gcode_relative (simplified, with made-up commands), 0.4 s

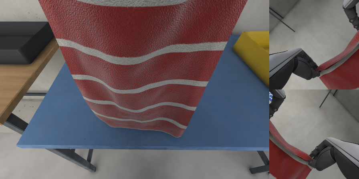R 380 -104 541, 75 0 -66, 66 0 75, 2, tips 14 35 124, 22 50 126, 4 52 126. L 381 102 542, 75 0 -66, -66 0 -75, 1, tips 13 -34 125, 19 -49 125, 4 -51 126. Base. Head 0 50. Camera 212 0 407, 64 0 -77, 0 -100 0

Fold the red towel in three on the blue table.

T1 G91 G1 X-2.4 Y-1.0 Z4.6 A0.0 B-0.5 C0.0 S0.0
T2 G91 G1 X-2.0 Y-1.2 Z4.8 A0.0 B-0.5 C0.0 S0.0
